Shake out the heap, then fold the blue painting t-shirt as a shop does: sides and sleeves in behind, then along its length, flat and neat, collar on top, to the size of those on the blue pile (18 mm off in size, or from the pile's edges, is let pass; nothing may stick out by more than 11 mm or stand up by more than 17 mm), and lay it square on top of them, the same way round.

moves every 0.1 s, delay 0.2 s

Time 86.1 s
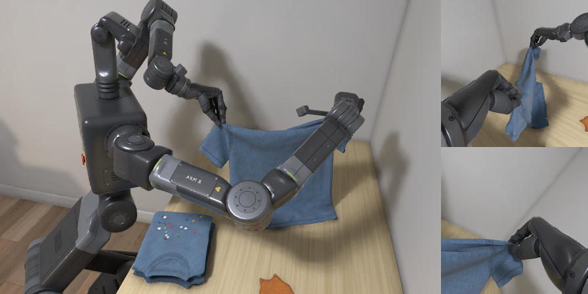C532 R589615476523580556530440574000t516539625i522551626m506549626r487547621l472549609e517623388 L502615471541584466421515441000t515464625i521451625m504453626r487453622l472451609e450555546

R497519523498500501500 L497520522501497502500
R497519523498500501500 L497520522501495503500
R497520523498501501500e504504509 L498520522502494503500
R497520522e504502508 L497520522502494504500
R497519522498501500500e504503510 L497519521502494504500
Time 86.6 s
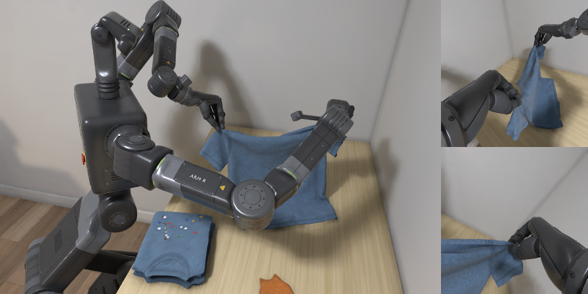C532 R589626487521582553531443576000t516539625i522551626m506549626r487547621l472549609e519626393 L501626483541586470425513435000t515464625i521451625m504453626r487453622l472451609e452559552

R497519523 L497520522502493505500
R497519523498501500500 L498520522502493504500
R497521523498501501500 L498521522502493504500
R497520523498500501500 L498520522501493504500e503506504
R497519523498500501500 L497520522501493505500
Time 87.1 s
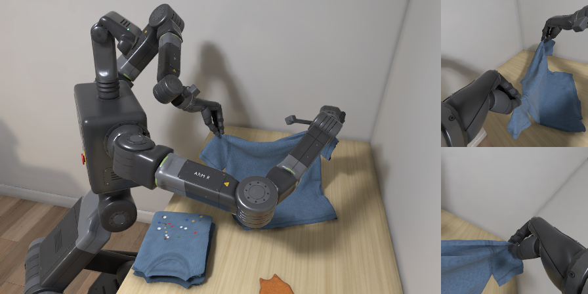C532 R588638500521584549533446578000t516539625i522551626m506549626r487547621l472549609e522629400 L500638495537590478433510427000t515464625i521450625m504453626r487453622l472451609e454563556

R497519523498501501500 L497519522502493505500
R497519523498501500500 L497520522502494504500
R497520522498501500500 L498519522502494504500
R498519523498501501500 L498520522502493504500e510520514
R497519523498501501500 L498519522502493504500e513530519
